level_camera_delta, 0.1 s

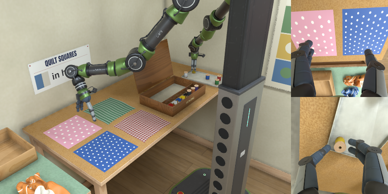R 368 914 2169, 0 100 0, -22 0 -98, 44, tips 0 -31 146, 12 30 147, -12 30 146. L -347 798 1308, 0 100 0, 67 0 -74, 126, tips 0 75 145, 12 -74 147, -12 -74 147. Base. Camera 965, -2 48 88, 100 4 0

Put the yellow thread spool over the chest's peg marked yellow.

R500501500500500500500t500500500i500500500m500500500 L500500500500500500500
